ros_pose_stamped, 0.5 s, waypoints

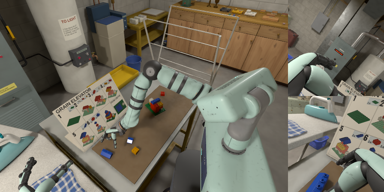R 554 -98 78, 11 54 -84, 98 -19 0, 53, tips 13 -6 105, 12 83 106, 5 36 62. L 508 208 494, 17 -98 -13, -98 -18 3, 81, tips 13 10 103, 18 -89 104, 3 -89 105. Base. Camera 228 335 893, 19 -71 -68, -97 -24 -1
right_pose: {position: {x: 0.5540, y: -0.0984, z: 0.0781}, orientation: {x: -0.739, y: -0.611, z: -0.221, w: 0.180}}
right_gripper: {position: 0.0535}
right_thumb: {thumb_x: 0.0126, thumb_y: -0.0062, thumb_z: 0.1045}
right_index: {index_x: 0.0123, index_y: 0.0833, index_z: 0.1056}
right_middle: {middle_x: 0.0053, middle_y: 0.0364, middle_z: 0.0621}
left_pose: {position: {x: 0.5081, y: 0.2082, z: 0.4942}, orientation: {x: 0.582, y: -0.475, z: 0.499, w: 0.431}}
left_gripper: {position: 0.0806}
left_thumb: {thumb_x: 0.0127, thumb_y: 0.0103, thumb_z: 0.1033}
left_index: {index_x: 0.0178, index_y: -0.0890, index_z: 0.1043}
left_middle: {middle_x: 0.0034, middle_y: -0.0895, middle_z: 0.1053}
base: {forward: 0.0000, left: 0.0000, turn_left: 0.000}

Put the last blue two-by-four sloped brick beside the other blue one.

right_pose: {position: {x: 0.5582, y: -0.0789, z: 0.0370}, orientation: {x: -0.744, y: -0.605, z: -0.220, w: 0.179}}
right_gripper: {position: 0.0536}
right_thumb: {thumb_x: 0.0126, thumb_y: -0.0054, thumb_z: 0.1047}
right_index: {index_x: 0.0124, index_y: 0.0845, index_z: 0.1046}
right_middle: {middle_x: 0.0056, middle_y: 0.0366, middle_z: 0.0620}
left_pose: {position: {x: 0.5081, y: 0.2071, z: 0.4950}, orientation: {x: 0.582, y: -0.476, z: 0.499, w: 0.431}}
base: {forward: 0.0001, left: 0.0000, turn_left: 0.000}
